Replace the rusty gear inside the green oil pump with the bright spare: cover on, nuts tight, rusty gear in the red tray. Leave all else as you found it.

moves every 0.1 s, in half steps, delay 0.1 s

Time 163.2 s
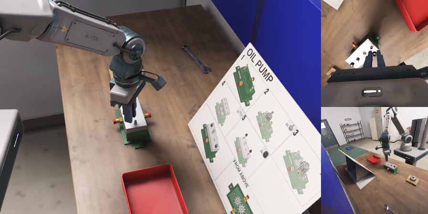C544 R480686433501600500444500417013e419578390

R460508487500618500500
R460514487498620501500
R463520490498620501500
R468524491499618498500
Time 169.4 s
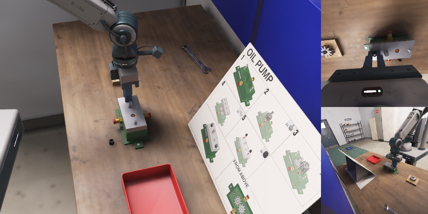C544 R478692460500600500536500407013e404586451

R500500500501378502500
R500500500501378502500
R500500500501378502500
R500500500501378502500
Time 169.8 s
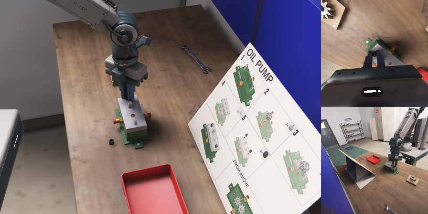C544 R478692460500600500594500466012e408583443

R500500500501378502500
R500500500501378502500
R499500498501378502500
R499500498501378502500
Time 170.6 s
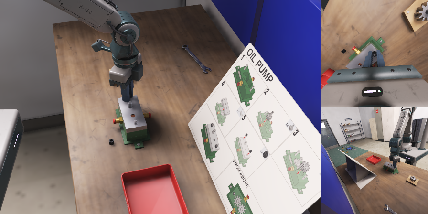C544 R478692460500600500517500598012e414580430

R499500498501378502500
R499500498501378502500
R499500498498378501500
R499500498498378501500
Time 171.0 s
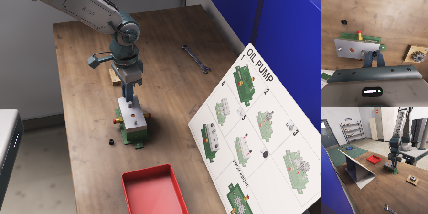C544 R478692460500600500436500577012e417580424

R499500498500378503500
R500500500501378502500
R500500500501378502500
R500500500501378502500e513502478
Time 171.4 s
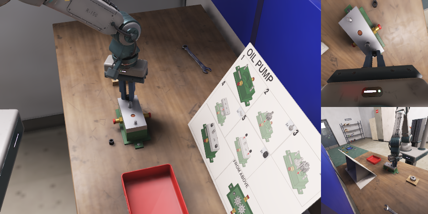C544 R478692460500600500400500502012e420580419

R499500498501378502500
R499500498501378502500
R499500498501378502500
R499500498500378500500
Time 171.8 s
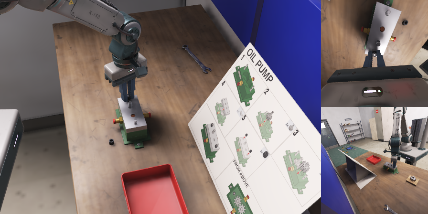C544 R478692460500600500434500425012e423581413

R499500498500378500500
R500500500500376503500
R500500500500376503500
R500500500501382502500
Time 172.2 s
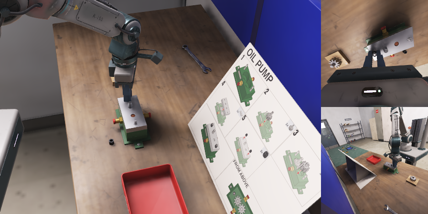C544 R478692460500600500515500401013e428583407

R500500500501402502500
R500500500500428500500
R500500500500460500500
hold
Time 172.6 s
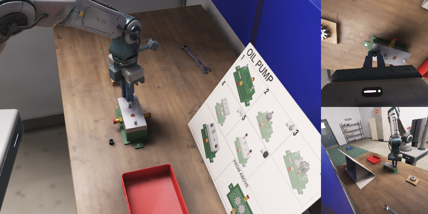C544 R478692460500600500564500423012e431585402

hold
hold
R500500500500500500510
hold
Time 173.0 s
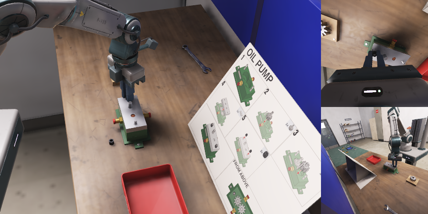C544 R478692460500600500564500423022e431585402

hold
hold
R499500498500526500500
R499500498500572500500
R498500501500608500500
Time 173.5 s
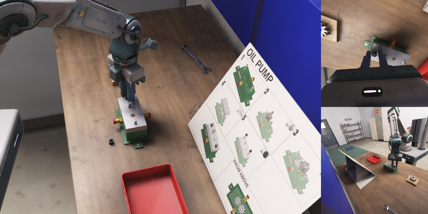C544 R478692460500600500554500416022e430584404

R500500503499622498500
R500500500499622498500
R499498498499622498500
R499500498500622497500
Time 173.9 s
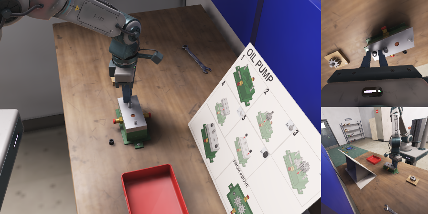C544 R477692460500600500473500404022e425582411

R500500500500622497500
R500500500500622500500
R502498499500622500500
R502498499499622498500
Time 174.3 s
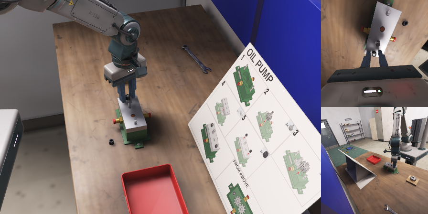C544 R477692460500600500409500458022e422580416

R500500500499622498500
R498500501500624500500
R500500500500624500500
R500500500499622498500
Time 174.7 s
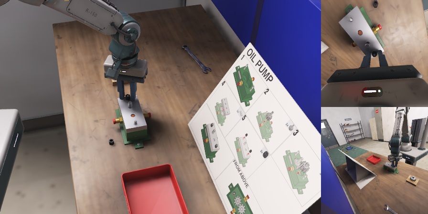C544 R477692460500600500409500542022e418580422

R500500500499622498500e481500534
R500500500500622500500
R500500500500622500500
R500500500500622500500
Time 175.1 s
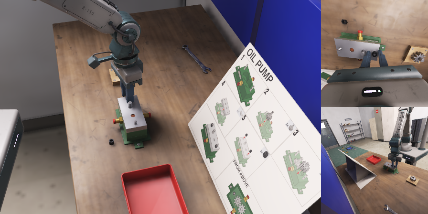C544 R478692460500600500473500596022e415580428

R500500500499622498500
R499500498499622498500
R499500498499622498500
R500500500500622500500
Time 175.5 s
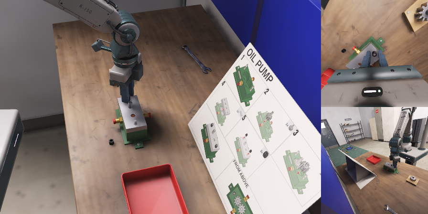C544 R478692460500600500556500583022e412580434

R500500500500622500500
R500500500499622498500
R500500500499622498500
R500500500499622498500
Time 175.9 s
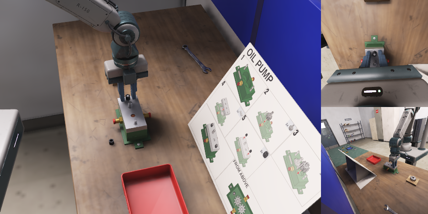C544 R478692460500600500599500511022e409582440

R502500499500622500500
R500500500500610500500
R500500500499586498500
R500500500499556498478
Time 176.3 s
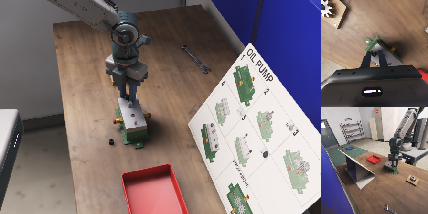C544 R478692460500600500576500435022e406584446

hold
R500498500500506500500
hold
R500498500500474500500
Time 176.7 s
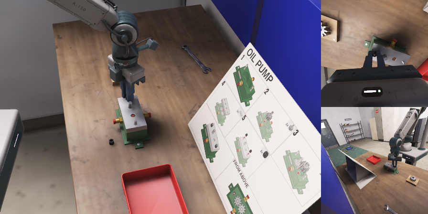C544 R478692460500600500564500423013e406584447

R499500498500428500500
R499500498501392502500
R499500498501378502500
R499500498501378502500
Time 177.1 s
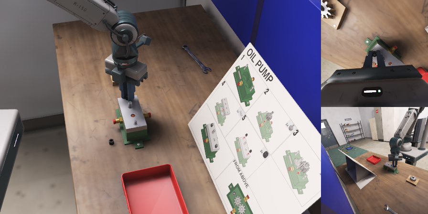C544 R478692460500600500594500467012e408582441

R499500498501378502500
R499500498501378502500e514494475
R499498498500378503500
R500498500500378503500
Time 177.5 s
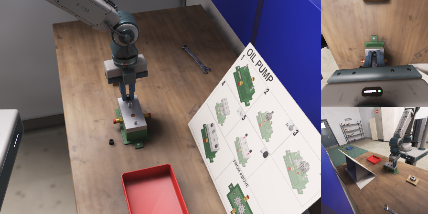C544 R478692460501600500586499550012e411580436

R500498500501378502500
R500498500501378502500
R500500500501378502500
R500500500501378502500
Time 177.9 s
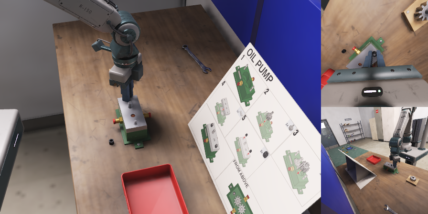C544 R478692460500600500518500598012e414580430

R500500500501378502500
R500500500500378500500
R500498500500378500500
R500498500501378502500
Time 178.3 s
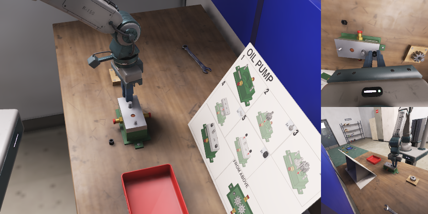C544 R478692460500600500436500577012e417580424

R500498500501378502500
R500498500501376502500
R500498500500376500500
R500498500500378500500
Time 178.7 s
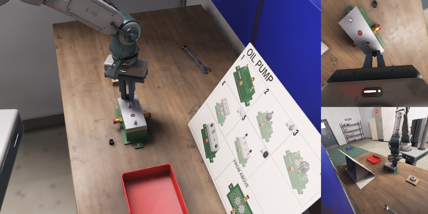C544 R478692460500600500400500501012e421580418

R500500500501378502500
R500500500501378502500
R500498500501378502500
R500498500501378502500
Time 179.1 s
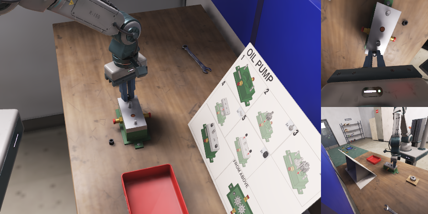C544 R478691460500600500434500425012e424581412

R500498500501378502500e515508474
R500498500501378502500
R500498500500378500500
R500498500500390500500
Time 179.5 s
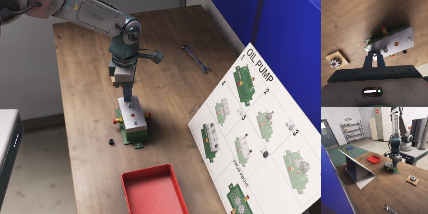C544 R478691460500600500515500401012e428583406

R500498500501414502500
R500498500501444502500e515512476
R500498500500474500500
hold
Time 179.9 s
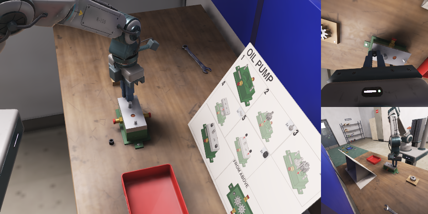C544 R478691460500600500564500423012e431585402

hold
R500498500500502500510
hold
hold
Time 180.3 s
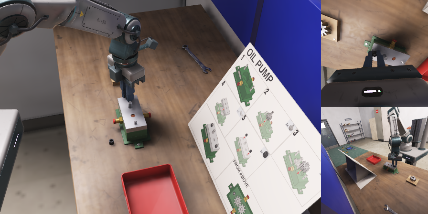C544 R478691460500600500564500423022e430585402

hold
R499502498500508500500
R499502498500548500500
R499500498500592500500
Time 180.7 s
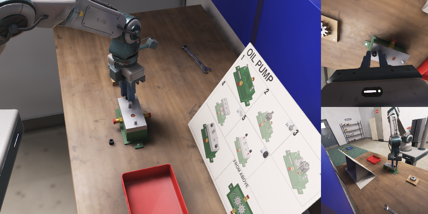C544 R478691460500600500560500420022e430585403

R500498500499616498500
R500500500499622498500
R500500500499622498500
R500500500500622500500
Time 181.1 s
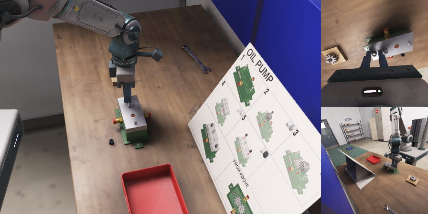C544 R478691460500600500484500401022e426582410

R500498500500622500500
R500500500499622498500
R500500500499622498500
R500500500499622498500
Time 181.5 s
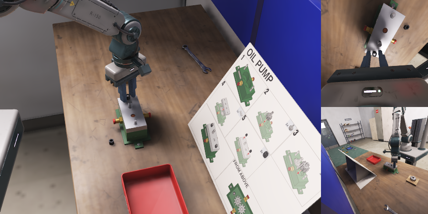C544 R478691460500600500414500448022e422581416

R500500500499622498500
R500500500500622500500
R500500500500624500500
R499500498499624498500
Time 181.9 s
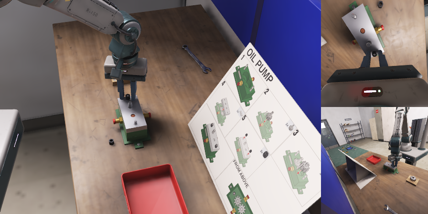C544 R478691460500600500405500532022e419580421

R500500500499622498500
R498500501499622498500
R500498500500622500500
R500498500500622500500
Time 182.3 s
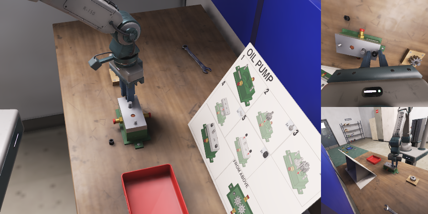C544 R477692460500600500463500593022e416580427

R500500500499622498500
R500502500499622498500
R500500500499622498500
R499500498499622498500
